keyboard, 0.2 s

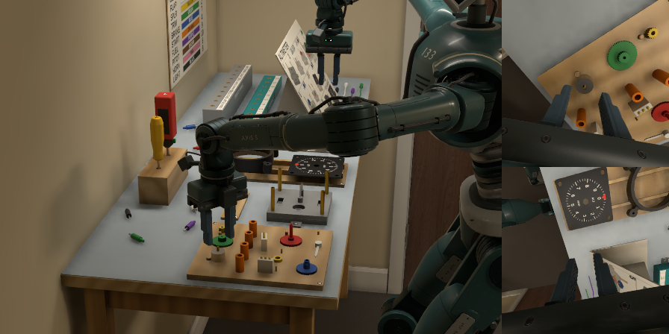R 190 594 2005, 1 100 0, -99 1 17, 24. L -67 753 1474, 1 100 0, 81 0 58, 40. Base. Camera 809, 0 38 92, 100 1 0

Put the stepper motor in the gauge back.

L> a1 f5
